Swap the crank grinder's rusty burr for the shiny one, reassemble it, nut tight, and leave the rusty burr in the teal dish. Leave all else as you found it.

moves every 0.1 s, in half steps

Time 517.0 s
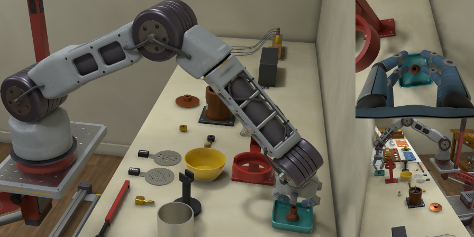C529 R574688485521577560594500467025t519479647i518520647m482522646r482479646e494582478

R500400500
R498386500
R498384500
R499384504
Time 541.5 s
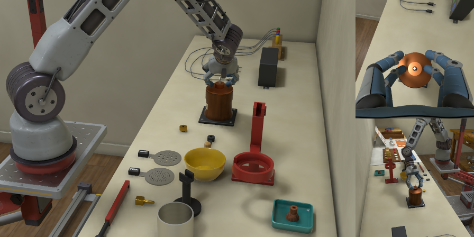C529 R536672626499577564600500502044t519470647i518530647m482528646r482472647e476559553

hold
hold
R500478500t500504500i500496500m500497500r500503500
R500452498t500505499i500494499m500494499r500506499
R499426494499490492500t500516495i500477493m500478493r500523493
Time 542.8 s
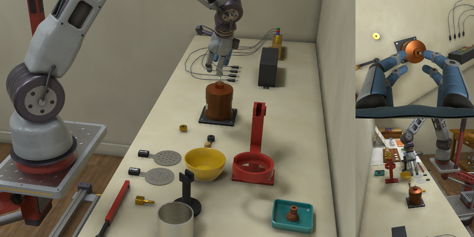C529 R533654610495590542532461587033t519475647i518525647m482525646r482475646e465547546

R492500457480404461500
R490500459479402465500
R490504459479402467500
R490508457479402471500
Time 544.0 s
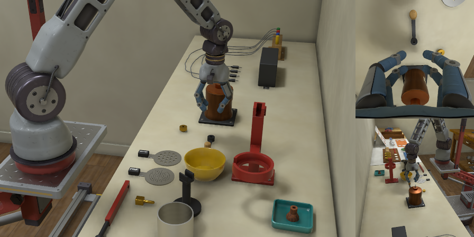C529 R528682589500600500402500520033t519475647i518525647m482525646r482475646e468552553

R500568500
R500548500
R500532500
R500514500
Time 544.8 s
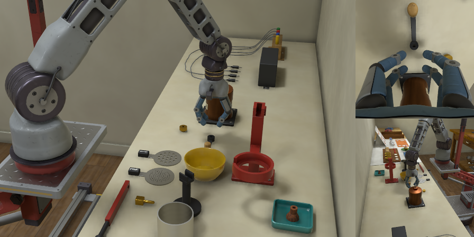C529 R528694588500600500402500521033t519475647i518525647m482525646r482475646e474558556

R499550490
R499544494500498498500
R499538496
R500530498
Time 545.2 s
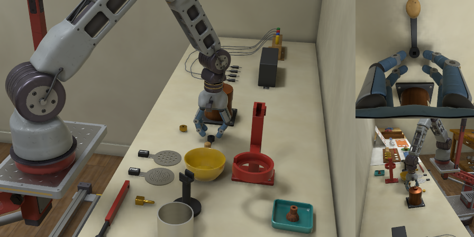C529 R528702587500600500402500520033t519475647i518525647m482525646r482475646e478563558

hold
R500506500
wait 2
Rt500503500i500497500m500497500r500503500
R500500500500498500500t500507500i500493500m500494500r500506500
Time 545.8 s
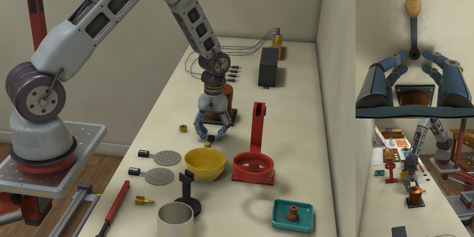C529 R528704587501600500402500520033t519476647i518525647m482524646r482476646e479564558

R500500500500500500500t500510500i500490500m500491500r500509500
R500500500500502500500i500490500m500490500r500510500
Rt500509497i500487496m500488496r500512496
Rt500521489i500469483m500472485r500528485
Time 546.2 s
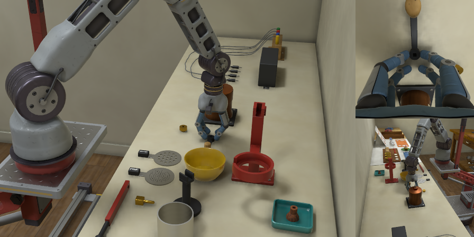C529 R528704587501600500402500520019t519483647i518518647m482513646r482487646e479564558

Rt500533480i500455468m500461472r500539472
Rt500534478i500454466m500467475r500533475
Rt500536478i500452465m500466475r500534475
R500496500m500467476r500533476
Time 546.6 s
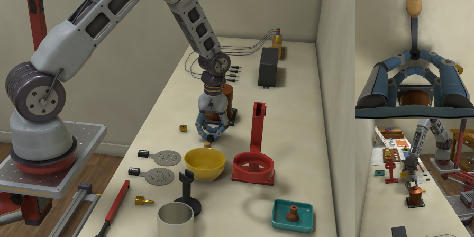C529 R528704587501600500402500520016t519485646i518517646m482505641r482495641e479564558

R500482500t499535479
R500462500500498502500
R500436500
R502416500
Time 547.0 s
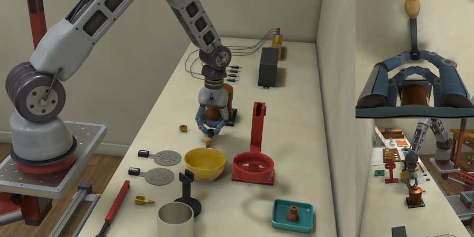C529 R528697587500600500402500519016t518485646i518517646m482505641r482495641e476560556

R502396500
R502388502
R501384504
R502388512498500500500
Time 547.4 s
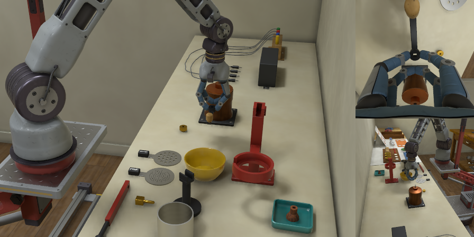C529 R528677587500600501402500519016t518485646i518517646m482505641r482495641e466550551

R507400535
R516420564496500501500
R522452592494500503500
R524480606494500503500
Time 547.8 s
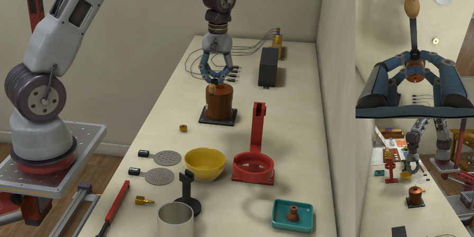C529 R531657599499600498402500519016t518485646i518517646m482505641r482495641e462549554

R525496612496500501500
R524500610496500501500
R523512600496500501500
R518524582496500501500
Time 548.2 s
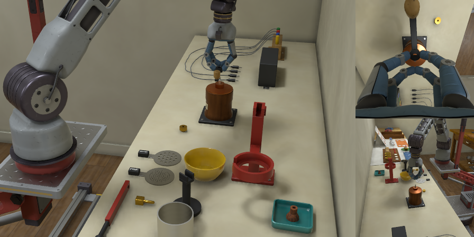C529 R536658621498600495402499519016t518485646i518517646m482505641r482495641e469561568

R510532551
R506534523
R503524506
hold
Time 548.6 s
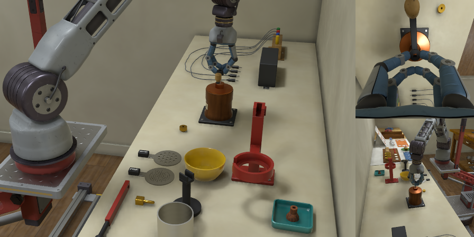C529 R537664628498600494402500519016t518485646i518517646m482505641r482495641e472567573

hold
hold
R500502500500504500500t501534479i499452465
R502504498498508500500i499452465
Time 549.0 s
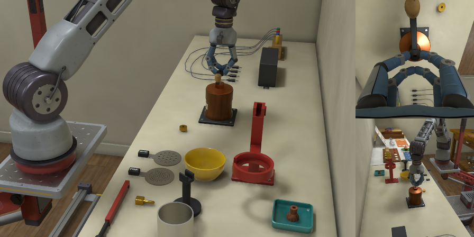C529 R537664628498600494402500521016t518485646i518517646m482505641r482495641e472567573

R502508498496510501500i499452465
R502510498i499452465
R500512500i499452465
R500510500i499452465
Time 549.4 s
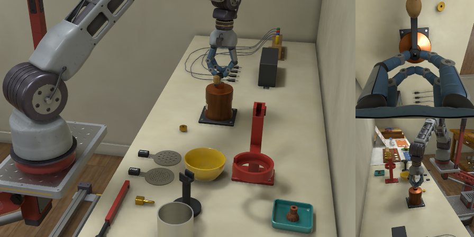C529 R538666628498600492403500525016t519485646i518517646m482505641r482495641e473569574

R500510500i499452465
R500510500i499452465
R500510500i499452465
R500510500i499452465
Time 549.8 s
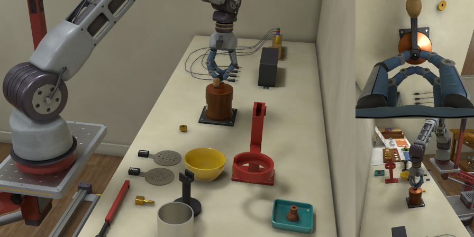C529 R538669628498600492403500525016t519485646i518517646m482505641r482495641e473570574

R500510500i499452465
R500510500i499452465
R500512500i499452465
R500512500i499452465
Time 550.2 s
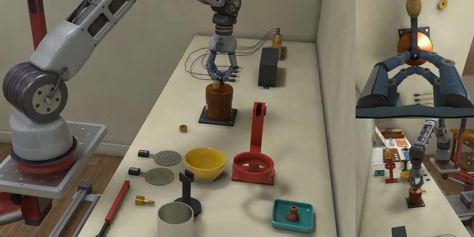C529 R537671628498600492403500525016t519485646i518517646m482505641r482495641e474570575

R500510500i499452464
R500510500i499452464
R500508500i499452464
R500500500i499452465
Ri499452465
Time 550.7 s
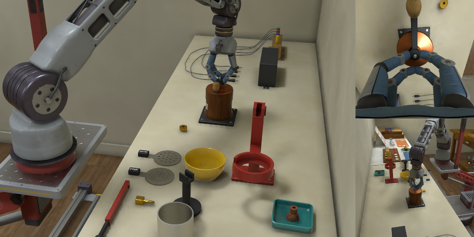C529 R537672628498600492403500525016t519485646i518517646m482505641r482495641e474571575

Ri499452464
Ri499452464
Ri499452464
Ri499452464
Rt500530483i499457472m500471480r500529480
Rt500513494i499479491m500486493r500514493
R500500500500502500500t500499500i500499500m500499500r500501500
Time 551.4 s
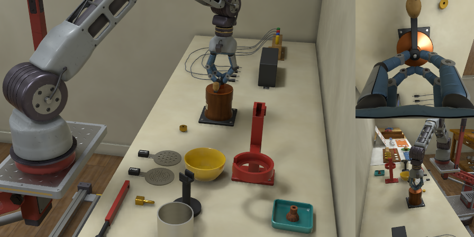C529 R537672628498600492403500525017t519484646i518517646m482505642r482495642e474571575

Ri500501500m500501500r500499500
R502502500500498500500
R502502500500498500500t500500499m500500499r500500499
Rt500498500i500501500m500501500r500499500
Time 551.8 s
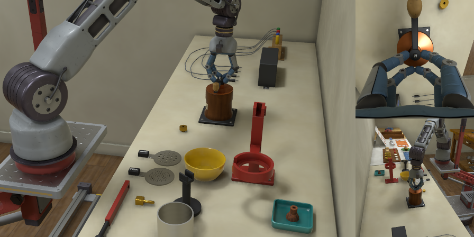C529 R538672628498600492403500525021t519482646i518520647m482507642r482493642e474571575

Rt500494500i500504499m500508501r500492501
R500498500t500490500i500509499m500515503r500485503
R500488500t500493501i500508500m500516504r500484504
R498472500i500504500m500512503r500488503
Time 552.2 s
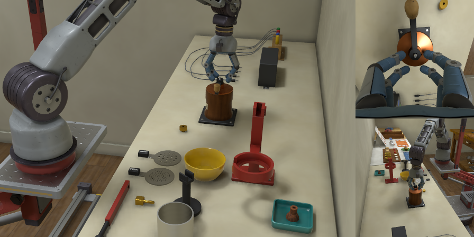C529 R538670628498600492403500525038t519473646i518527646m482521645r482479645e474571575

R498448500i500501501m500507502r500493502
R495428497500498498500m500504501
R473426480502490498500
R441442458504482499500r500499500
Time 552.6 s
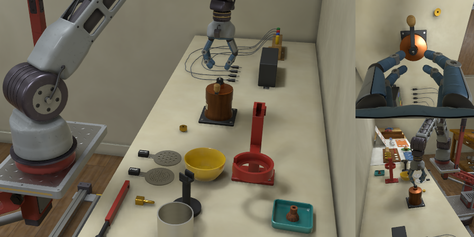C529 R534657626499600493402501520038t519473647i518528647m482526646r482474646e469564571

R416466440504474501500r500499500
R407488431506472501500
R405508429506470499500
R407522431506472499500
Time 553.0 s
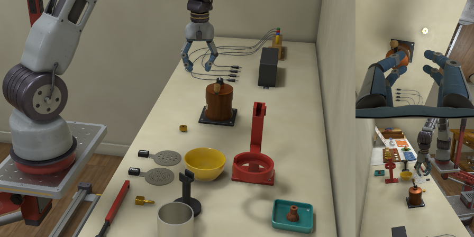C529 R515655612501600498400501500038t519473647i518527647m482526646r482473646e455547559

R421550443504476501500
R441578454502482502500
R466602473500488502500
R484608488
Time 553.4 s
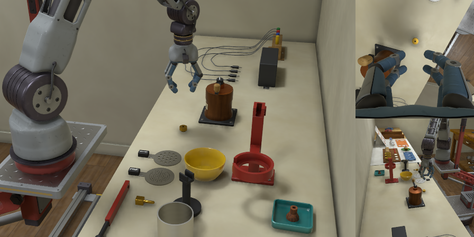C529 R504672604500600500401500488038t519473647i518527647m482526646r482473646e451544556

R498602498
R500582500
R502558500
R500538500
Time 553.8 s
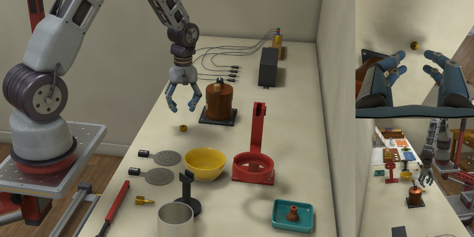C529 R504687604500600499401500488038t519473647i518527647m482526646r482473646e459551563

R500520500
hold
hold
hold
R500524500
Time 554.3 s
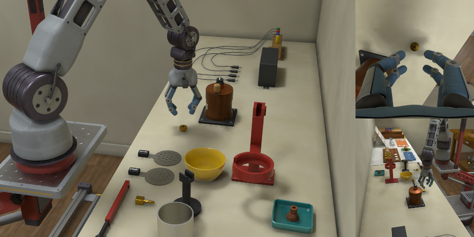C529 R504689604500600499401500488038t519473647i518527647m482526646r482473646e460552564

R502548498502500500500
R502558498
R500548498
R500540500
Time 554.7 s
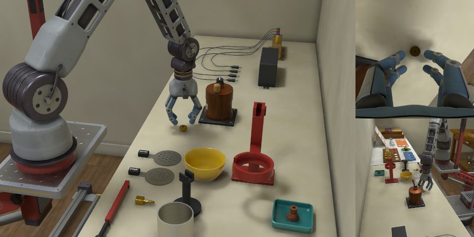C529 R504699603500600500401500488038t519473647i518527647m482526646r482473646e465558567

R500530500
R500518500
hold
hold
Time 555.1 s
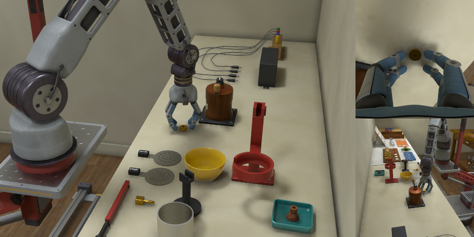C529 R504704603500600500401500488038t519473647i518527647m482526646r482473646e467560569

hold
Rt500504500i500496500m500497500r500503500
R500500500500498500500t500507500i500492500m500493500r500506500
R500500500500500500500t500510500i500490500m500490500r500510500
R500500500500502500500i500489500m500489500r500511500
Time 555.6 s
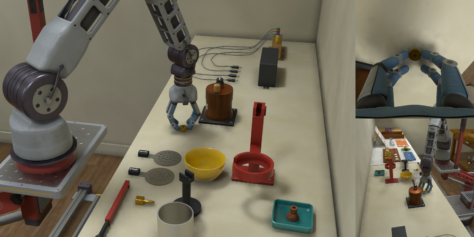C529 R504704603500600500401500488023t519481647i518520647m482519647r482480646e467560569

Rt500505500i500494500m500495500r500505500
Rt500500499i500499499m500495500r500505500
Rt500507497i500490496m500494497r500506497
Rt500517493i500476489m500481491r500519491
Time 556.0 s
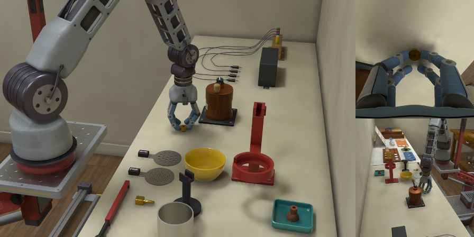C529 R504704603500600500401500489021t519482647i518519647m482512645r482488645e467560569

Rt500525489i500465482m500471484r500529484
R500496500t500526487i500464480m500474485r500525485
R500482500i500463480m500478487r500522487
R500464500
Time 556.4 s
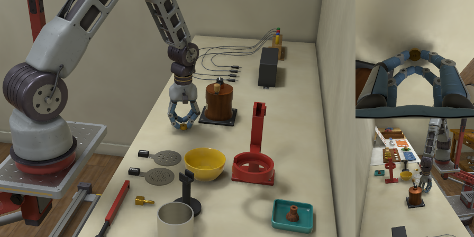C529 R504701603500600500401500489018t519484646i518518647m482505642r482495642e466559569

R500440500
R500418500
R500400500
R500392500
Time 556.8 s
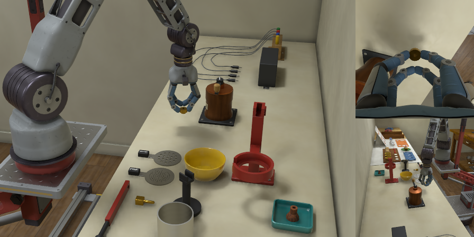C529 R504686603501600500401501489018t519484646i518518647m482505642r482495642e459551562

R500388502500498502500
R505390505
R523398519498492500500
R541414532498486500500
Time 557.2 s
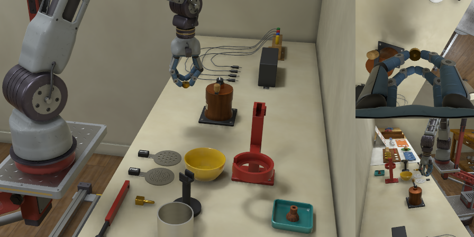C529 R507662606500600500401500485018t519484646i518518647m482505642r482495642e450543554

R564444551500480500500
R578470563500474500500
R586492572500472500500
R583500571500472500500
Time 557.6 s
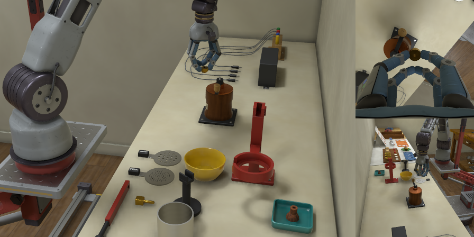C529 R523656619500600500405500467018t519484646i518518647m482505642r482495642e458549561

R576512562500474500500
R562522549500478500500
R539532531502488500500
R518534515502494500500
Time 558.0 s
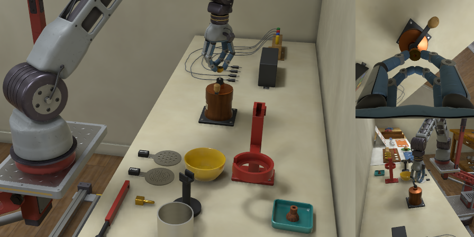C529 R534661628499600500410499456018t519484646i518518647m482505642r482495642e468561569

R505522503
hold
hold
R500500500
hold
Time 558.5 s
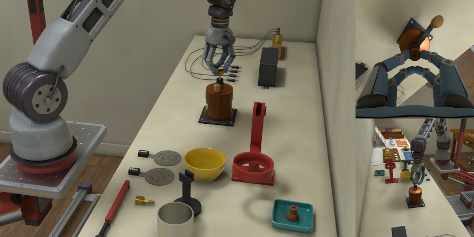C529 R534663628499600500411500455018t519484646i518518647m482505642r482495642e469562570

R500504500500500498500
R500506500
R500506500500502498500
R500506500
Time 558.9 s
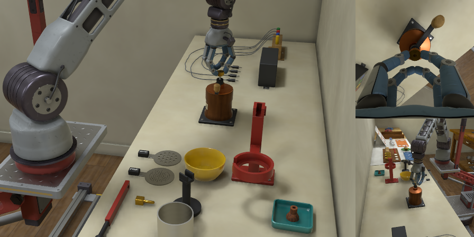C529 R534664628501600500410501456018t519484646i518518647m482505642r482495642e469562570

R498508500
R500510500
R500510500
R500510500
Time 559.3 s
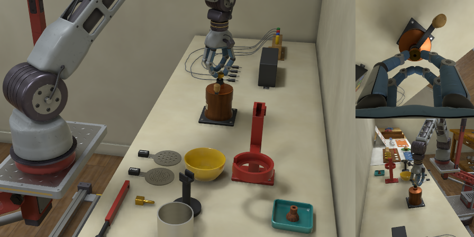C529 R534666628501600500410501456018t519484646i518518647m482505642r482495642e469563570

R500510500
R500510500
R500500500
hold
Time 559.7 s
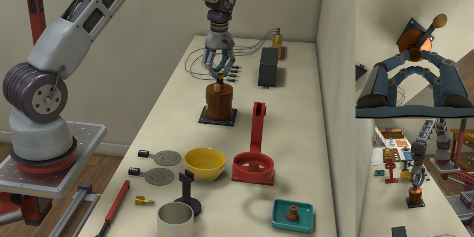C529 R534666628501600500410501456018t519484646i518518647m482505642r482495642e470563571

hold
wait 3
R502500502500512502500
R505500503500532502500
R510500502500568500500
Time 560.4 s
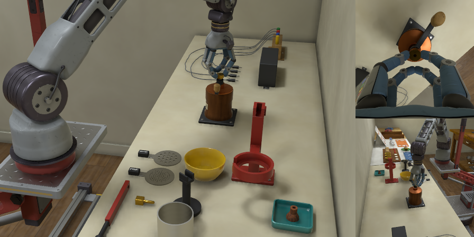C529 R535666628500600500406500465018t519484646i518518647m482505642r482495642e470564571

R514500502500602500500
R518500499500618500500
R518500495500622500500
R515500492500624500500
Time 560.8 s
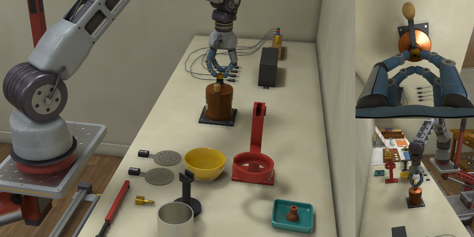C529 R538666628500600500405500530018t519484646i518518647m482505642r482495642e472566571

R515500490500624500500
R510500486498622500500
R508500485498622500500
R504500483500624498500
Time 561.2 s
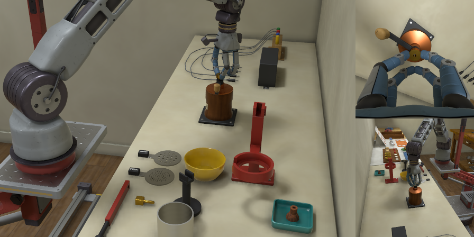C529 R540666625499600500473500596018t519483646i518518646m482505642r482495642e473566570

R499500482500624498500
R495500482500624500500
R492502485500622500500
R488500488500622500500
